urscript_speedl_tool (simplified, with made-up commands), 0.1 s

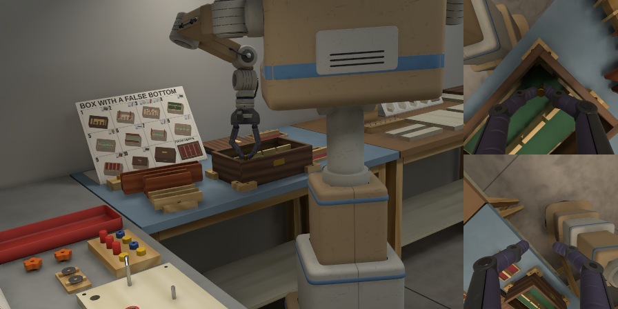R 503 308 1687, 0 100 0, -13 0 -99, 34, tips 0 -25 146, 0 25 147. L 14 468 1655, -5 98 -21, -98 -1 20, 7, tips 0 12 145, 0 -11 146. Base. Camera 1381, -2 27 96, 100 7 0

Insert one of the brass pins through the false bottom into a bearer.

right: speedl(in_tool([0.000, 0.000, 0.000, 0.00, 0.00, 0.00]), a=5)
right: rq_move(186)
right: set_thumb([0.000, 0.000, 0.000])
right: set_index([0.000, 0.000, 0.000])
left: speedl(in_tool([0.004, 0.001, 0.003, 0.00, 0.00, 0.00]), a=5)
left: rq_move(255)
left: set_thumb([0.000, 0.000, 0.000])
left: set_index([0.000, 0.000, 0.000])
set_base([0.000, 0.000, 0.00])
